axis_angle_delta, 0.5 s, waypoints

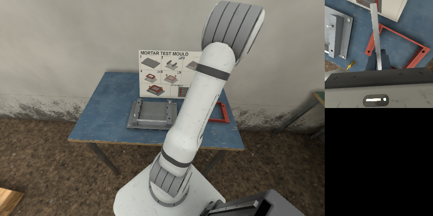R 250 -454 140, 17 18 -97, -28 -93 -22, 10. Base. Head -40 50. Camera -17 100 670, 49 -42 -76, -64 -77 0

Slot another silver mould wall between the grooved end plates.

position: 7.9 14.6 -0.7; rotation: -0.26 0.01 0.96 35.3; gripper: 0.0
base: 0.0 0.0 0.0
head: 0.2 0.0
